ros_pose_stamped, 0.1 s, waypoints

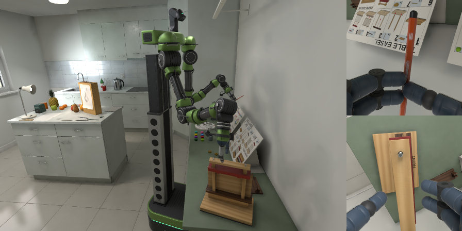R 492 -575 1147, 2 25 -97, 4 97 25, 42, tips 0 -30 146, 12 29 146, -12 29 146. L 468 299 1194, 58 -43 -69, 10 88 -47, 0, tips 0 7 128, 12 -7 130, -12 -7 130. Base. Camera 583 -1400 1618, -36 88 -32, 93 37 -3
right_pose: {position: {x: 0.4915, y: -0.5750, z: 1.1466}, orientation: {x: 0.019, y: 0.992, z: 0.128, w: 0.008}}
right_gripper: {position: 0.0416}
right_thumb: {thumb_x: 0.0000, thumb_y: -0.0301, thumb_z: 0.1456}
right_index: {index_x: 0.0115, index_y: 0.0285, index_z: 0.1464}
right_middle: {middle_x: -0.0115, middle_y: 0.0288, middle_z: 0.1463}
left_pose: {position: {x: 0.4675, y: 0.2994, z: 1.1938}, orientation: {x: -0.028, y: 0.918, z: -0.246, w: 0.310}}
left_gripper: {position: 0.0000}
left_thumb: {thumb_x: 0.0000, thumb_y: 0.0072, thumb_z: 0.1276}
left_index: {index_x: 0.0115, index_y: -0.0067, index_z: 0.1300}
left_middle: {middle_x: -0.0115, middle_y: -0.0068, middle_z: 0.1299}
base: {forward: 0.0000, left: 0.0000, turn_left: 0.000}

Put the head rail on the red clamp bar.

right_pose: {position: {x: 0.4914, y: -0.5760, z: 1.1539}, orientation: {x: 0.019, y: 0.992, z: 0.127, w: 0.007}}
right_gripper: {position: 0.0414}
right_thumb: {thumb_x: 0.0000, thumb_y: -0.0296, thumb_z: 0.1455}
right_index: {index_x: 0.0115, index_y: 0.0275, index_z: 0.1463}
right_middle: {middle_x: -0.0115, middle_y: 0.0287, middle_z: 0.1462}
left_pose: {position: {x: 0.4676, y: 0.2991, z: 1.1939}, orientation: {x: -0.027, y: 0.919, z: -0.243, w: 0.309}}
left_thumb: {thumb_x: 0.0000, thumb_y: -0.0010, thumb_z: 0.1255}
left_index: {index_x: 0.0115, index_y: 0.0107, index_z: 0.1126}
left_middle: {middle_x: -0.0115, middle_y: 0.0102, middle_z: 0.1120}
base: {forward: 0.0002, left: 0.0000, turn_left: 0.000}
